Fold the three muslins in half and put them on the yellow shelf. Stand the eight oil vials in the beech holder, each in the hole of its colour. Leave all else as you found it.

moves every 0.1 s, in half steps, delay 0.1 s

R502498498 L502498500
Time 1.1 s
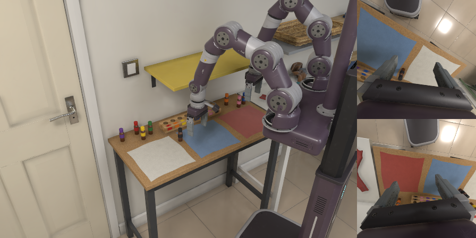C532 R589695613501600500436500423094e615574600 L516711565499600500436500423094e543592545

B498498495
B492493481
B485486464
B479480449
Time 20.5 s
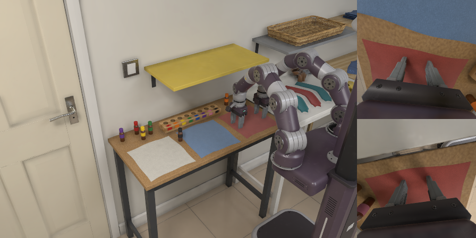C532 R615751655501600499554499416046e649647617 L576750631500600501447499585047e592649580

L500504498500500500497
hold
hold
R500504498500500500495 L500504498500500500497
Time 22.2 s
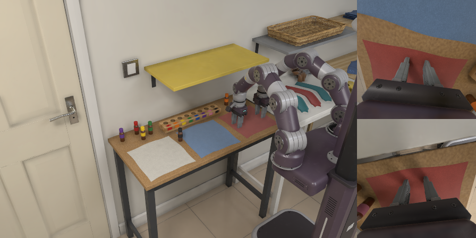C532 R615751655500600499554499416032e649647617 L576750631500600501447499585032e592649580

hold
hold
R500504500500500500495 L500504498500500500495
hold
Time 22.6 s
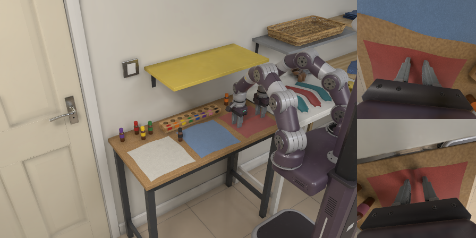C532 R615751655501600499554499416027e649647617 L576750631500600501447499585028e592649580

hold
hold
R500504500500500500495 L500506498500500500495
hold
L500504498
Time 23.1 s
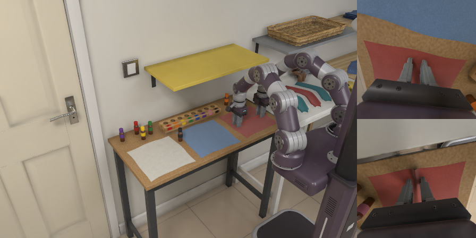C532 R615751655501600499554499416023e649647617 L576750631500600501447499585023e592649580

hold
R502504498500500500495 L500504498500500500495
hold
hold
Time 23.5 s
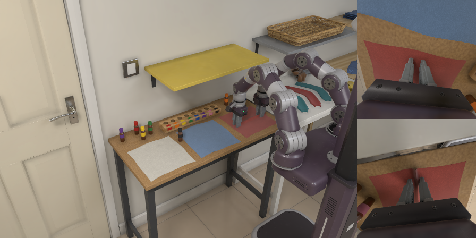C532 R615751655501600499554499416018e649647617 L576750631500600501447499585018e592648580

hold
R502506498500500500496 L500506498500500500495
hold
R502504498500500500497 L500504498
hold
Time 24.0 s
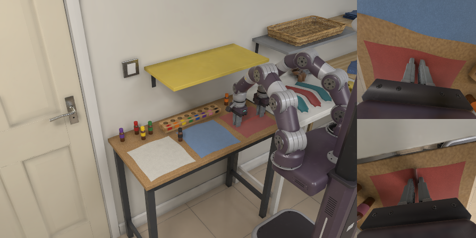C532 R615751655501600500554499416012e649647616 L576750631500600501447499585014e592649580

R500504500500500500497 L500504498498500500496
hold
L502504500500502500497
hold
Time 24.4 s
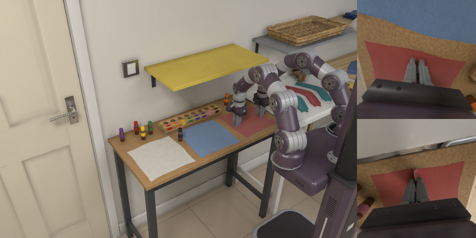C532 R615751655501600499554499416009e649647616 L576750631500600500447500585004e592649580

R500504500500500502497 L502506498500500500500
hold
R502504500500500500505 L502504498
hold
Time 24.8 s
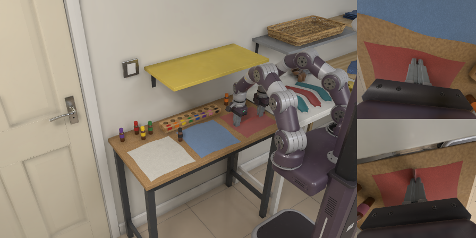C532 R615751655500600499553499415002e649647617 L576750631499600500447499585005e592649580

R500504500500500500495 L502504498500500500495
hold
hold
hold
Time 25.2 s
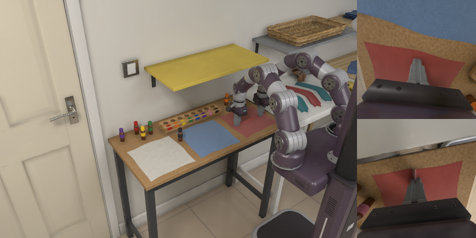C532 R615751655501600499553499415002e649647617 L576750631499600501447499585000e592649580

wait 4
L500496498
L502492498
L502488500
L500486500500500500540
L500490500500500500540
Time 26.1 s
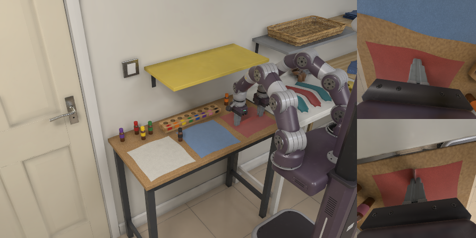C532 R615751655501600499553499415002e649647617 L576748631499600500447499585000e592647579

L500496498500500500540
L502498498500500500523
hold
hold
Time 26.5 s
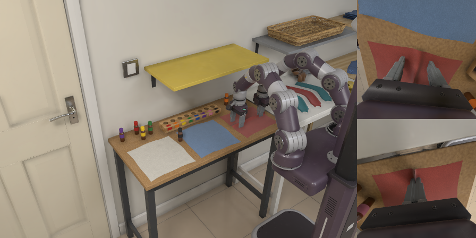C532 R615751655501600499553499415002e649647617 L576747631499600500447499585060e592647579

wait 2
L500504500
L500510500
L500512500
L500510498
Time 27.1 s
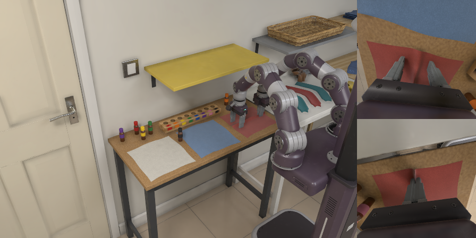C532 R615751655501600499553499415002e649647617 L576749631499600500447500585060e592648580

L500508498
L500506500
L500508500
L500506500
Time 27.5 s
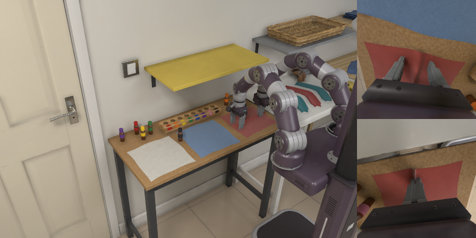C532 R615751655501600499553499415002e649647617 L576750631499600500447499585060e592649580

hold
hold
hold
L500504498
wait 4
L500504500500500500495
L500506500
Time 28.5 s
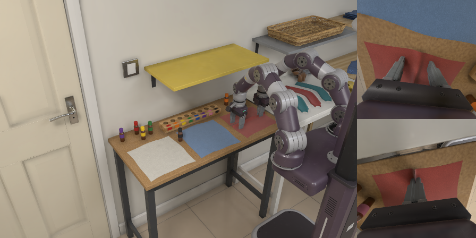C532 R615751655501600499553499415002e649647617 L576750631499600500447499585060e592649580

hold
hold
L500504498500500500495
hold
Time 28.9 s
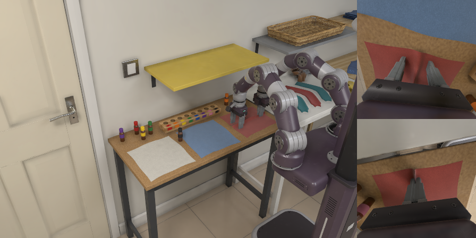C532 R615751655501600499553499415002e649647617 L576750631499600500447499585051e592649580

hold
hold
L502506498500500500494
hold
hold
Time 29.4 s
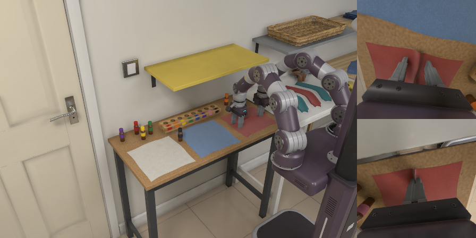C532 R615751655501600499553499415002e649647617 L576750631499600501447499585045e592649580

hold
L500504498500500500495
hold
L500506498
hold
L500506498500500500494
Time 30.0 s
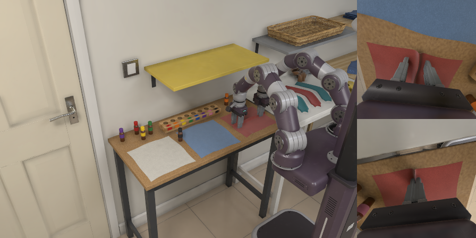C532 R615751655501600499553499415002e649647617 L576750631499600501447499585041e592649580

hold
hold
L500504498
L500504498500500500495
hold
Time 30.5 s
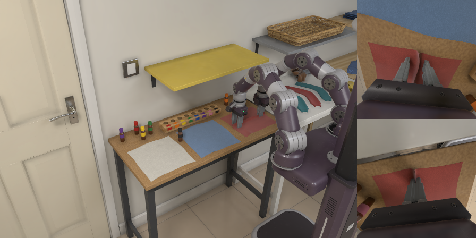C532 R615751655501600499553499415002e649647617 L576750631499600501447499585031e592649580

L500506498500500500497
hold
L500506498500500500497
hold
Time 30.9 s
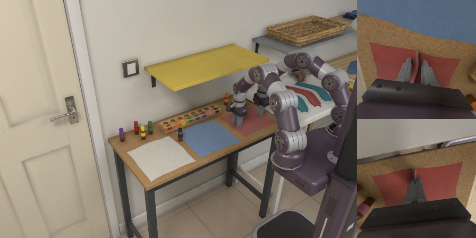C532 R615751655501600499553499415002e649647617 L576750631499600501447499585026e592649580

hold
hold
L500504500500500500494
hold
L502506498
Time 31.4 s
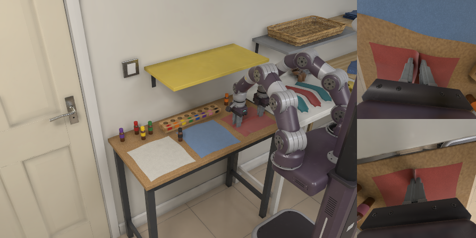C532 R615751655501600499553499415002e649647617 L576750631499600500447499585020e592649580

hold
L500506498500500500495
hold
L500504500
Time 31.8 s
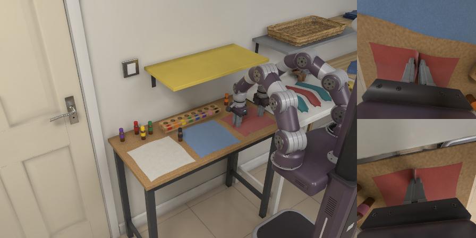C532 R615751655501600499553499415002e649647617 L576750631499600501447499585016e592649580

hold
L500506498500500500495
hold
L502506498500500500497
hold
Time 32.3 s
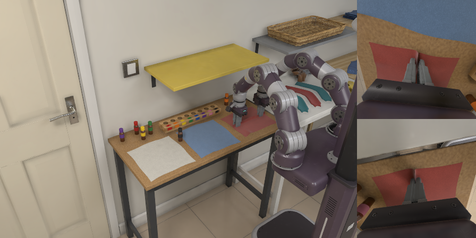C532 R615751655501600499553499415002e649647617 L576750631499600501447499585007e592649580

L500504498500500500497
hold
L502506498
hold
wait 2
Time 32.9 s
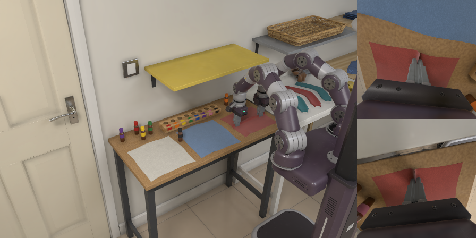C532 R615751655501600499553499415002e649647617 L576750631499600501447499585002e592649580

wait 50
L500504498
R500502500502500502500 L500502498
R500498500506500504500 L502498498504500502500
R500492500508500506500 L502494498508500504500
R502486498510500509500 L502486498510500505500
R502480496512500509500 L502480498510500507500
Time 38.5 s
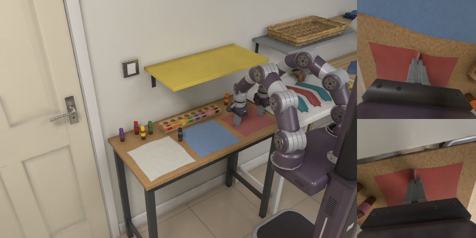C532 R615750655497600503553504415002e651644614 L576749631497600504447495585002e593646578

R502476496514500509500 L500476496512500509500
R502474498516500509500 L500474496514500509500
R502472496516500509500 L502472496514500509500
R502468496514500509500 L502470496514500509500
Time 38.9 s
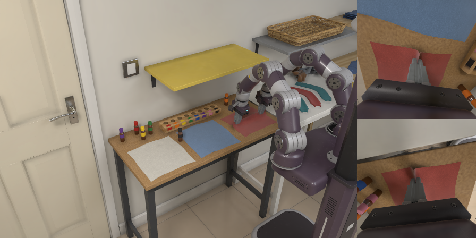C532 R615745654491599514553517417002e655639609 L576744631492599513447484584002e596641572

R504466494512500509500 L502466496512500509500
R504466494512500507500 L504466494512500507500
R504466494512500507500 L504464494512500507500
R504464492510500507500 L504464492510500507500
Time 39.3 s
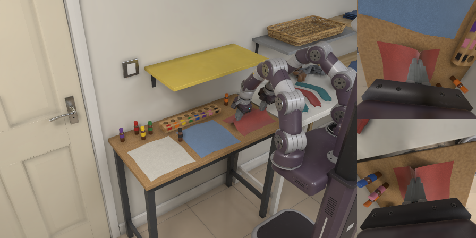C532 R616738654485596523551528419002e660633603 L577737630486596523449473581002e598635565

R506462492510500507500 L504464492508500506500
R506462492510500505500 L504462492508500506500
R507464490508500504500 L505462490508500506500
R507464490508500504500 L505464490508500504500
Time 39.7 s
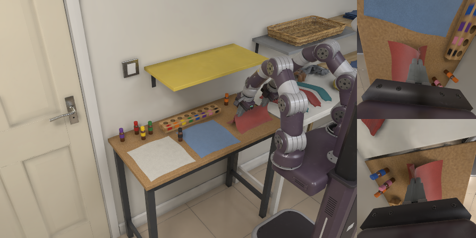C532 R617730652481593530550536421002e665629597 L577729629482594529450465579002e601631559

R507464490506500504500 L507466490508500504500
R507466490506500504500 L507466490506500504500
R507466488506500504500 L507466488506500504500
R509464488506500504500 L507464488506500504500
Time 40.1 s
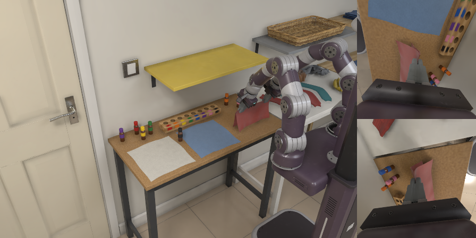C532 R618723650477591535549541423002e670626592 L579722627479591534451460577002e603627552

R509466488506500502500 L507466488504500504500
R509468488506500502500 L507468488504500502500
R507474488 L507472490504500502500
R507476490502500502500 L507476490
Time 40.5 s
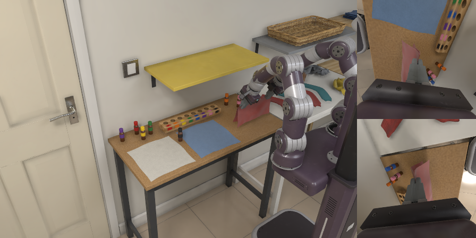C532 R619716648475589538548546425002e675623587 L580715624477590538452456576002e605624546

R506480492 L504482492502500502500
R504486494502500500500 L502486494
R502490496 L502490494
R502492496 L502492496
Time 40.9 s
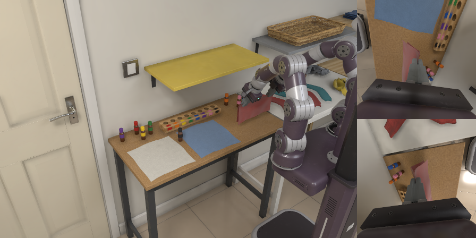C532 R620712646475588539547547425002e677622584 L581711623476589539453454575002e606623543

hold
hold
hold
hold
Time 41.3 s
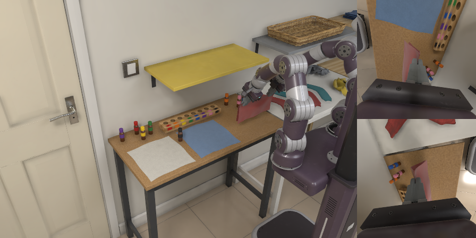C532 R620712646475588539547547425002e677622584 L581711623476589539453454575002e606623542

hold
hold
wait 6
Re498494500 L500498498
R500492500 L500492498
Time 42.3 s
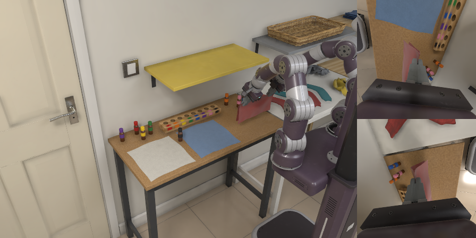C532 R620712646475588539547547425002e677622584 L581711623476589539453454575002e606623543

R500484500e498482502 L500484498e500488498
R502476498e498474502 L500476498e500480498
R502470498e500466500 L500468498e500468500
R500462498e500462500 L500462498e500462500
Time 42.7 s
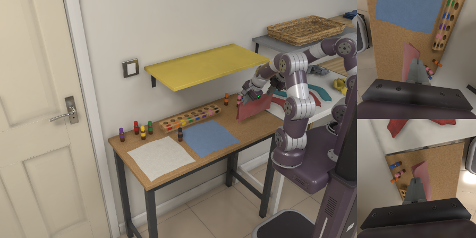C532 R620708646475588539547547425002e677617584 L581707623476589539453454575002e606619542

R500456500e500456500 L500456498e500456500
R502448500e502452498 L500448498e500452498
R502444498e504450496 L500444498e500452496
R502444498e504452496 L502444498e500452496
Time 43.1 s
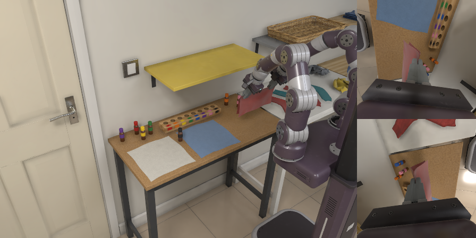C532 R620698646475588539547547425002e677606584 L581697623476589539453454575002e606609542

R500450498e502454498 L500450498e500454498
R500454500e500456500 L500454498e500456500
R500456500e500456500 L500456498e500456500
R502452498e502454498 L500452500e500454498
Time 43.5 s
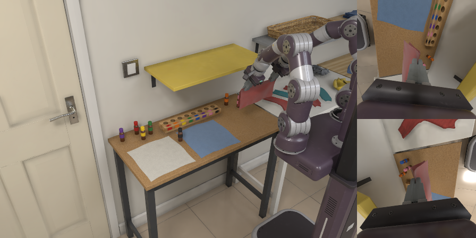C532 R620687646475588539547547425002e678597584 L581686623476589539453454575002e606599542

R502454498e500454500 L500454498e500456500
R502454498e500454500 L500454498e500454500
R500454498e500456500 L500456498e500454500
R500454500e500456500 L500454498e500454500
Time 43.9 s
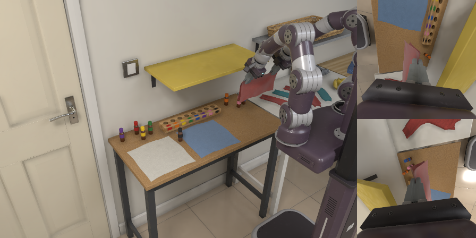C532 R620677646475588539547547425002e678587584 L581676623476589539453454575002e606589542

R502454500e500454500 L500452498e500454498
R502452498e500454500 L502452498e500454498
R502452498e502454498 L502454498e500456498
R500454498e500456500 L500456498e500456500
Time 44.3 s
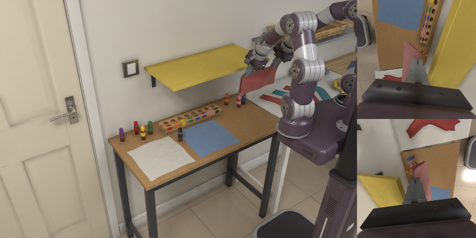C532 R620667646475588539547547425002e678577584 L581666623476589539453454575002e606579541

R500458498e500458500 L500456498e500456500
R500456500e500458500 L500456498e500456500
R502454500e500454500 L500454498e500456500
R502456498e500456500 L500456498e500456500
